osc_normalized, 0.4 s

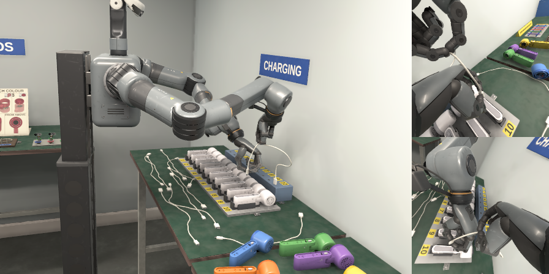R 567 -186 253, -10 -1 -99, 21 98 -3, 0, tips 17 38 108, 24 50 109, 6 45 63, -14 43 56. L 523 -198 146, -15 -35 -93, -95 30 4, 0, tips 17 -35 108, 25 -57 109, 6 -44 75, -13 -40 66. Base. Camera 124 -1480 627, 17 95 -25, 98 -17 5

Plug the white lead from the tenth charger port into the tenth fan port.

[0.000, 0.000, 0.000, 0.000, 0.000, 0.000, 1.00, 0.000, 0.000, 0.000, 0.000, 0.000, 0.000, 0.000, 0.000, 0.000, 0.000, 0.000, 0.000, -0.001, -0.007, -0.008, -0.013, 0.004, -0.028, 0.99, 0.008, -0.038, -0.025, -0.002, 0.039, -0.030, 0.000, -0.003, -0.017, 0.001, 0.000, -0.013, 0.000, 0.000, 0.000]
